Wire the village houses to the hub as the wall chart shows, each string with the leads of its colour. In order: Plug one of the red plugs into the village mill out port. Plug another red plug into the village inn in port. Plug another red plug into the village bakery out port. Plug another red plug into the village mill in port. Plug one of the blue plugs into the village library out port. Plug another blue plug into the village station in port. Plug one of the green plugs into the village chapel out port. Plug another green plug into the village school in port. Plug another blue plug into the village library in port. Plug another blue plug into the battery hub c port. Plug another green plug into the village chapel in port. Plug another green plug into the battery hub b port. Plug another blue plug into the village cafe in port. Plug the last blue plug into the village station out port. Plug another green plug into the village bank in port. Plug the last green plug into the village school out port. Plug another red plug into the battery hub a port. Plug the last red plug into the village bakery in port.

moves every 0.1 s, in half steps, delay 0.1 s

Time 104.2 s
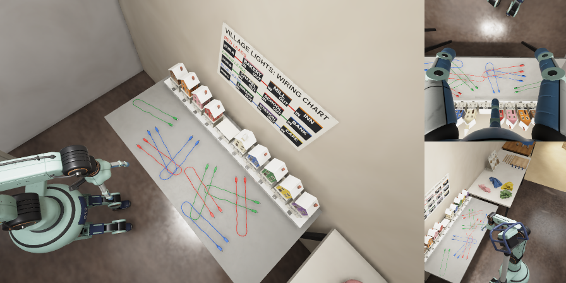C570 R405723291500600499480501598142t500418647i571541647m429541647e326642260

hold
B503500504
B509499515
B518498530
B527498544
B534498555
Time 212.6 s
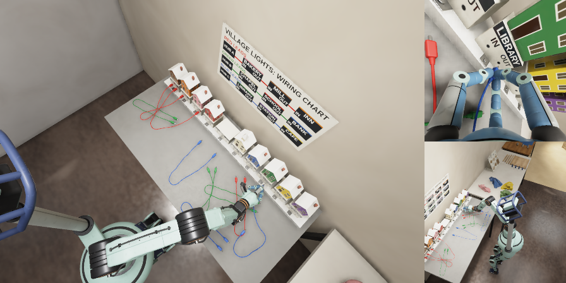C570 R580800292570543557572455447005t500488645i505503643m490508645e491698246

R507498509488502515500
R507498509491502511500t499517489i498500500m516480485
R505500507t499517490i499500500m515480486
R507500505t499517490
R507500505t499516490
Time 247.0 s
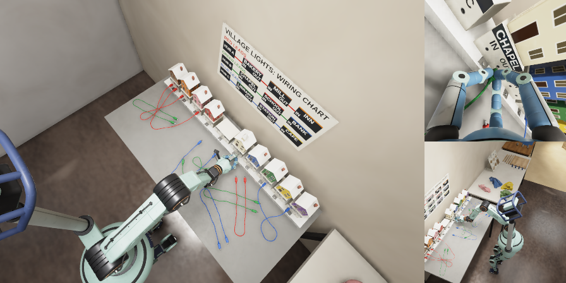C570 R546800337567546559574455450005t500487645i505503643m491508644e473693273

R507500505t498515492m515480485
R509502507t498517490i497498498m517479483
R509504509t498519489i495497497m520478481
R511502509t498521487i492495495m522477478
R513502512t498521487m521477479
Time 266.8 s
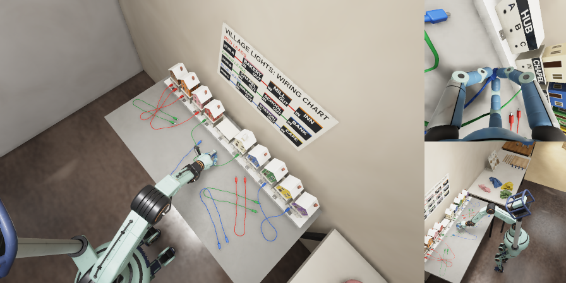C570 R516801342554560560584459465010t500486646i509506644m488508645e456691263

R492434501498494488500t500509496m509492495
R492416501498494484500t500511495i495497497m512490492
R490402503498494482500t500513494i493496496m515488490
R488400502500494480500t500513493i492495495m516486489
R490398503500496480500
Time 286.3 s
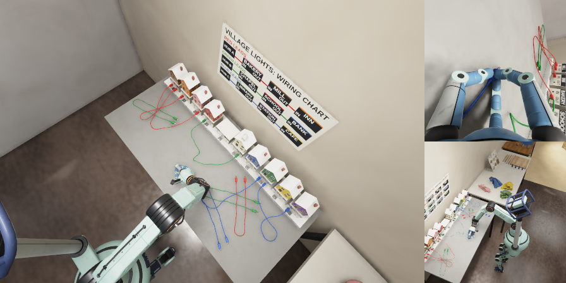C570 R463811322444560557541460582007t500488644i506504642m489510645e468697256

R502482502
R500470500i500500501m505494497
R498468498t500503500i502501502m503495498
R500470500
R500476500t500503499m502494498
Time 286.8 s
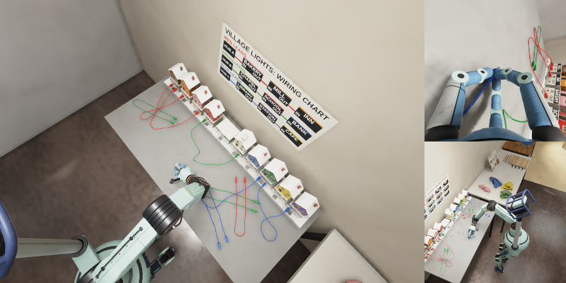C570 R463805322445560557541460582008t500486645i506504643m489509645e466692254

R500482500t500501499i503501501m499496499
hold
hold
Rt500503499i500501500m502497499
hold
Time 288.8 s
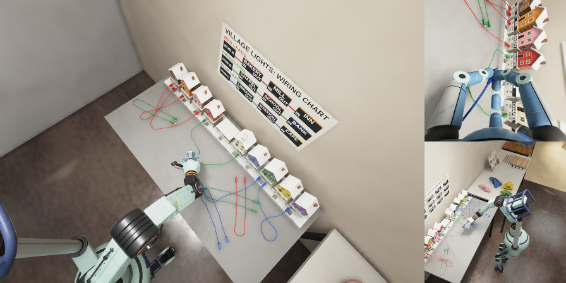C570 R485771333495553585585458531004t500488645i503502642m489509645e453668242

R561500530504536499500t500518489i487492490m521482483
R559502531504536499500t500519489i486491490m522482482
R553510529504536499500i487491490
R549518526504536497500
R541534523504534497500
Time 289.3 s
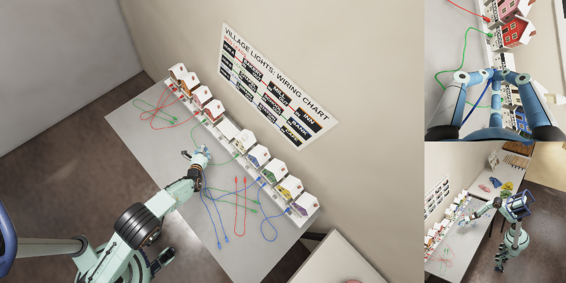C570 R501772341523550584590457500003t500488644i503502642m489509645e452671246

R538546521504534499500
R532552518504534499500t500519488i488492490m522481481
R532558518504536497500
R532560520502536496500
R534560520502536496500
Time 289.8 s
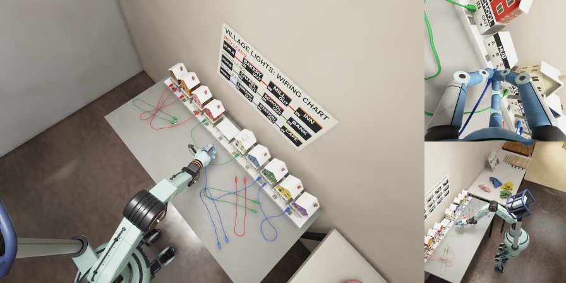C570 R512785346549546574585456471003t500489644i503502642m489509645e454682257

R534558520502534496500
R534554520502532496500
R534542522502524496500i489492491m522480481
R533530526500516496500
R527516524500508498500
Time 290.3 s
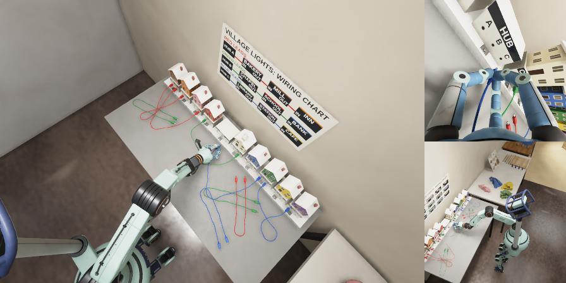C570 R521799352568544559573456449003t500489644i503502642m489508645e454699269

R518508516
R511504507t499517490i492494494m519481484
Rt499513493i497496498m515483488
hold
R500500502
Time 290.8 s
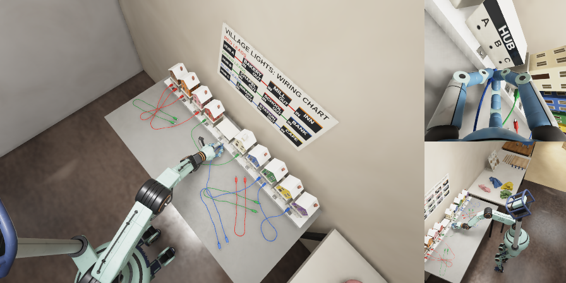C570 R525800355570543557572455447004t500488645i503502642m489508646e455705271

Rt499514492
hold
hold
R507496505496500503500
R515494510491500507500i497497498
R513494512493498505500
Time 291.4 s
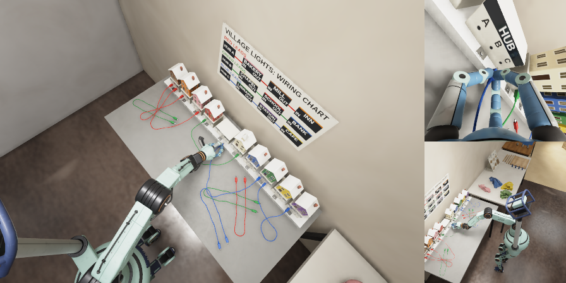C570 R526800355569545557572455447004t500488645i503501642m489508646e455705271

R509498509
R507500507500500502500
R505500507
R507500507t499515491i498498499m515483487
R507502507
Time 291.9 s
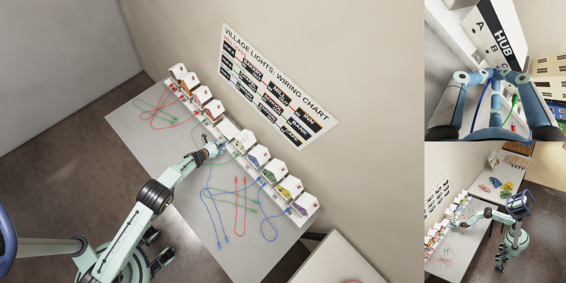C570 R528799358567548556574456449004t500488645i503502642m489508646e456706270

Rt499516490i497497498m516482486
R505502505t499518489i494495496m519481483
Rt499520487i492494494m521479481
Rt499521487i491493494m523479480
Rt499521487
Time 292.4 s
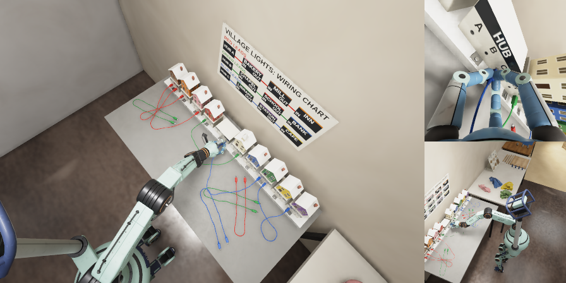C570 R529799358567548556574456449003t500488644i503502642m489508645e456706271

Rt499520487
R506504503
R507504505
R511506507
R513506510t499520488i492494495
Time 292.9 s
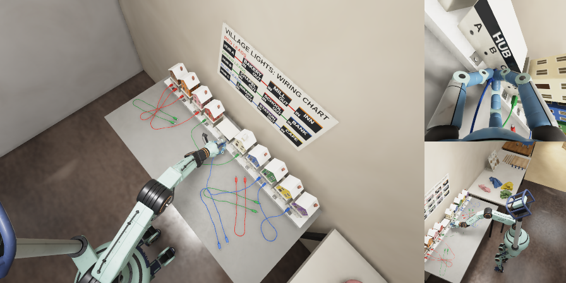C570 R529799359567548556574456449003t500488644i503502642m489508645e456707271

R515506512
R515506512
hold
Rt500517490i484491487m524485482
hold
hold
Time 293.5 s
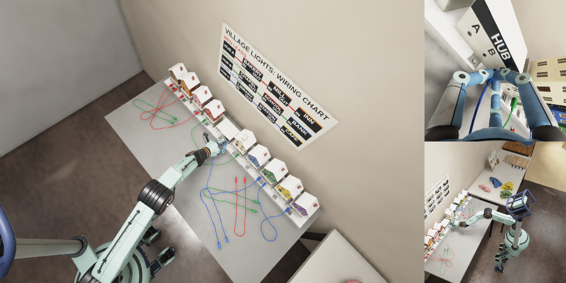C570 R530800360567548556574456449003t500488644i503501642m489508645e456708271

Rt500509495i492495494m513491492
R505506505t500499500i500500501m500499500
R504506502t500498500i502501500m498501500
R502504500t500496500i504502501m497502500
R498498498t500490501i513508502m492504500
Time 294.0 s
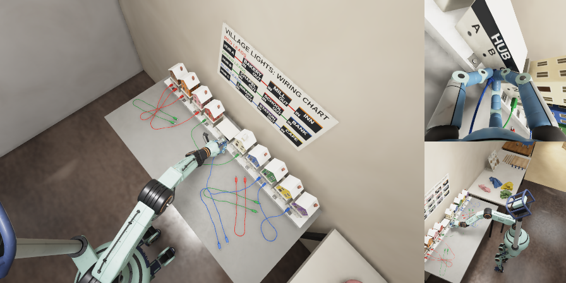C570 R530800360568548556574456449006t500487644i504502642m488509646e456708271

R495488493t500487502i518510504m490504501
R491474489t500492502i515509504m493502501
R490466481500502500500i508505503
R498470464498510500500
R511474445498518502500
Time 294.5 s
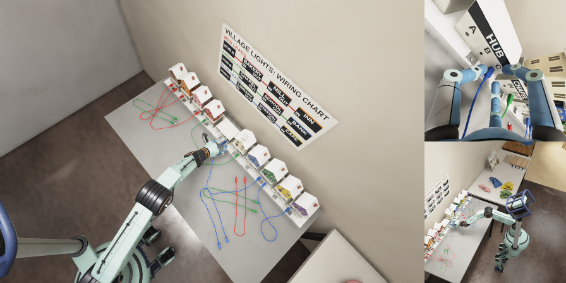C570 R529795357568548555573456449033t500475646i521512646m479513646e455702269

R523478424498526504500
R531482409498532504500
R536488404498536504500
R538490402497536506500
R538494402497536506500
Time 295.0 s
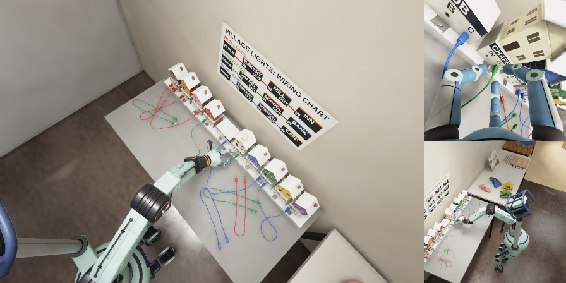C570 R536789336578551537560457433034t500475647i521512647m479513646e455692264

R538498402498536504500
R538500404500536504500
R538500402499536506500
R538502402499536506500
R538508402500536504500
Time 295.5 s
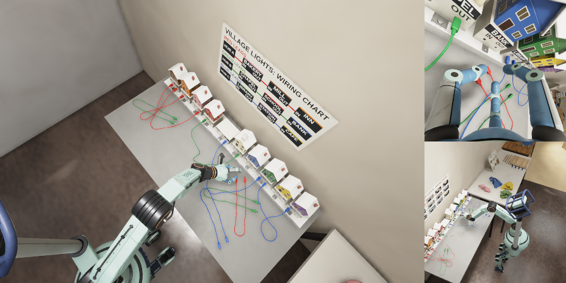C570 R546788309583555511538458417034t500475647i521512647m479513646e459687257

R538514404500536504500
R538522406499536506500
R538528408500536504500
R537532412500534504500
R538536424501528504500
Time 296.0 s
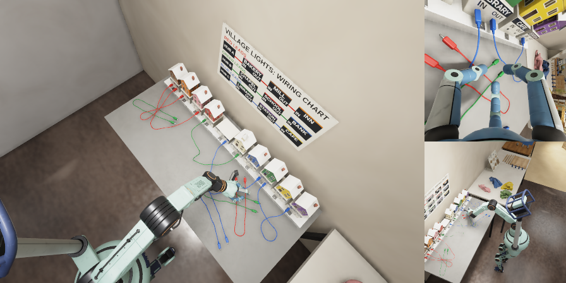C570 R557793282579559484511460409034t500475647i521512647m479513646e466690253

R534538440502522502500
R525530465500512500500
R516518486
R509512495
R506510497500502500500
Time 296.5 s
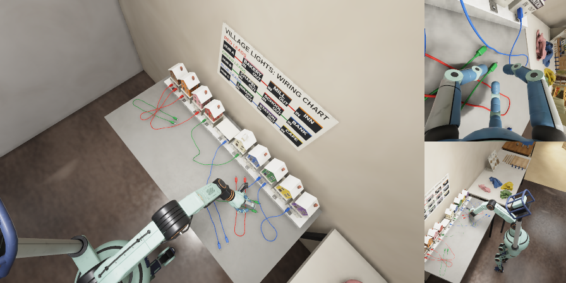C570 R564801268575560471497460408034t500475647i521512647m479513646e473697250

hold
hold
R500500500
hold
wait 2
R510514485
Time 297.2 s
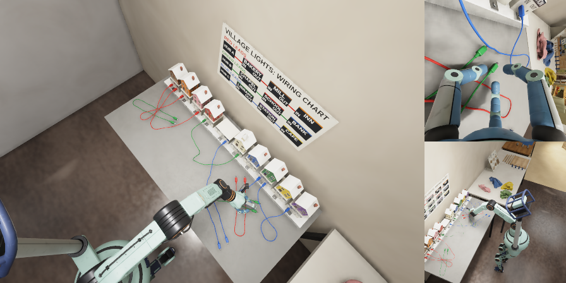C570 R565803268574560471496460408034t500475647i521512647m479513646e474699250

R522530472
R527532475
R526526485t500501500m500499500
R519520492t500504498i495497498m505497498
R510516497t500504500i497498500m504498500
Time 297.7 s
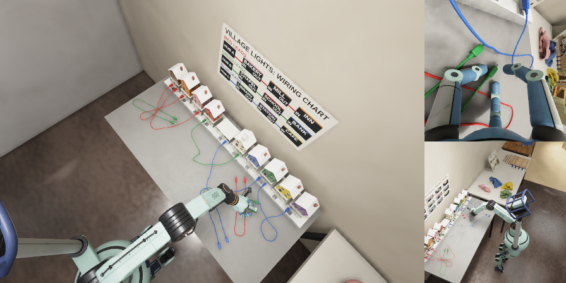C570 R570809263574560470496460408033t500475647i521512647m479513646e478704249

R504514499t500501500i497498499m503498499
R500512498t500503500i494497498m505496498
R500512498t500505498i490494495m508493496
R500512498
R500510498
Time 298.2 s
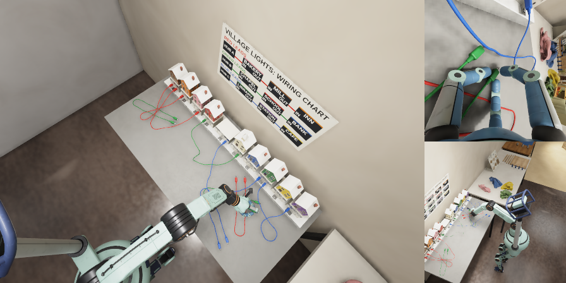C570 R572811263575560471496461408016t500485644i514508644m487509644e479706249

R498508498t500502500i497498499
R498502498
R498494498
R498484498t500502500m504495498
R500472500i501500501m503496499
